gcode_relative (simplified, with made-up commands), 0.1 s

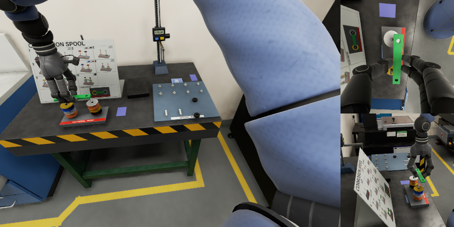R 750 149 151, 0 0 -100, -96 27 0, 17, tips 0 -20 176, 15 19 178, -15 20 178. Base. Camera 133 -33 531, 67 -27 -69, -38 -93 0

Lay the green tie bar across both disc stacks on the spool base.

G91 G1 X4.0 Y-1.3 Z-1.6 A0.3 B0.0 C0.2 S2.7
